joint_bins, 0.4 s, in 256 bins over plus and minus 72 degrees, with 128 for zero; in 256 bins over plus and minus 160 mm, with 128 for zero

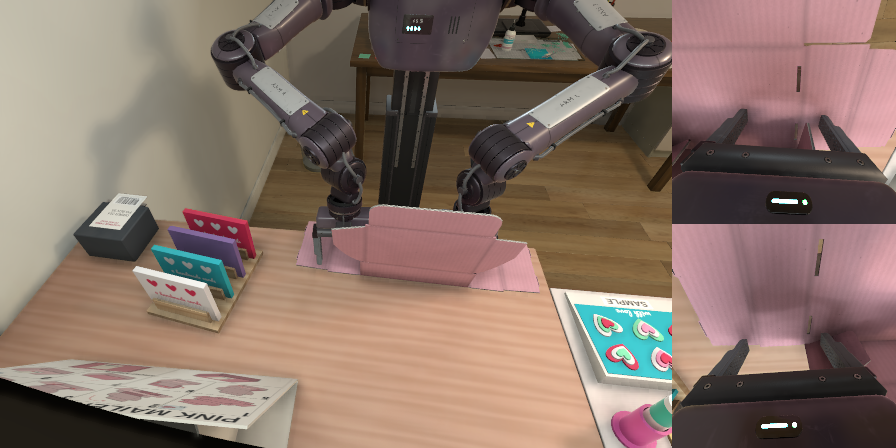R joints 67 38 -85 88 -69 -24 132, 526 -157 877, 20 4 -98, -3 100 3, 104. L joints 76 22 -99 80 -72 -12 139, 494 83 865, 3 0 -100, 14 99 0, 104. Torso joints 804. Base. Camera 1036 -111 1498, -70 -9 -71, -11 99 -2

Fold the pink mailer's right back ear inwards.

128 121 128 122 127 127 129 242 128 128 128 129 128 128 128 241 128 128 128 128
